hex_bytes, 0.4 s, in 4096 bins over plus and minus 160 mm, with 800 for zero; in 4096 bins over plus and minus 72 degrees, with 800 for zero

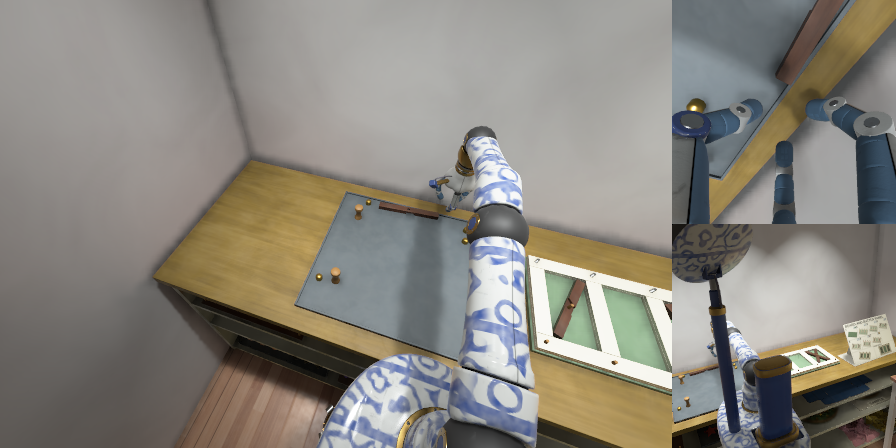R 374 676 646, 3 99 11, 26 -12 96, 44, tips 0 -30 146, 26 15 146, -26 15 146. Base. Camera 773, 0 78 63, 100 0 0

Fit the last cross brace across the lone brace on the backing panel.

800800800800800800AF88008008008008008008008008007FAAFB800
